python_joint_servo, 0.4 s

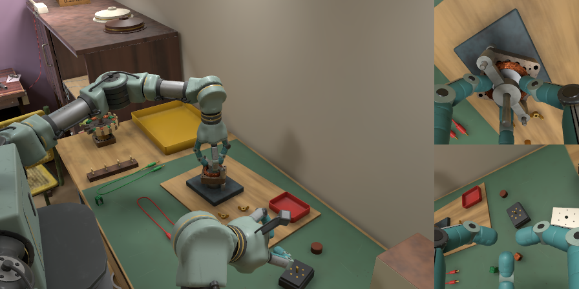R joints 56 57 -21 128 -142 104 -29, 519 -270 228, 71 34 -62, -33 -61 -72, 24, tips 0 -20 133, 17 10 132, -17 10 132. L joints 101 30 -101 69 -113 108 18, 609 223 104, 0 0 -100, 97 25 0, 35, tips 0 25 147, 23 -14 146, -21 -13 147. Torso joints 257. Base. Camera 201 -777 804, 34 79 -51, 91 -41 -4
right.servo_j([0.971, 1.001, -0.369, 2.231, -2.483, 1.822, -0.515])
right.gripper.move(0.024)
right.move_thumb(0.000, -0.020, 0.133)
right.move_index(0.017, 0.010, 0.132)
right.move_middle(-0.017, 0.010, 0.132)
left.servo_j([1.771, 0.518, -1.761, 1.197, -1.976, 1.878, 0.309])
left.gripper.move(0.035)
left.move_thumb(0.000, 0.025, 0.147)
left.move_index(0.023, -0.014, 0.146)
left.move_middle(-0.021, -0.013, 0.147)
torso.move(0.257)
base.move(0.000, 0.000, 0.000)

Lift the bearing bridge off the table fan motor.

right.move_thumb(0.000, -0.019, 0.133)
left.servo_j([1.771, 0.517, -1.761, 1.196, -1.976, 1.878, 0.308])
left.gripper.move(0.027)
left.move_thumb(0.000, 0.023, 0.146)
left.move_index(0.014, -0.008, 0.147)
left.move_middle(-0.021, -0.011, 0.146)
